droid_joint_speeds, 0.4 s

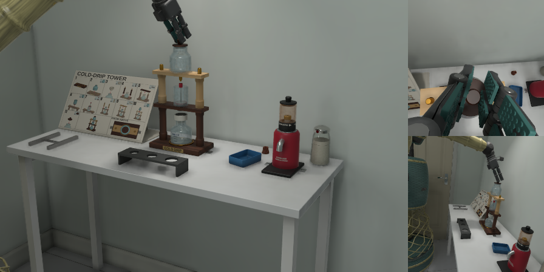R joints 134 21 56 84 111 57 42, 906 -20 420, 53 12 -84, 23 -97 0, 19. Torso joints 510. Camera 123 -1739 631, 43 85 -30, 89 -45 0

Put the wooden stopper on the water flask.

[0.00, 0.00, 0.00, 0.00, 0.00, 0.00, 0.00, 0.99, -0.002]
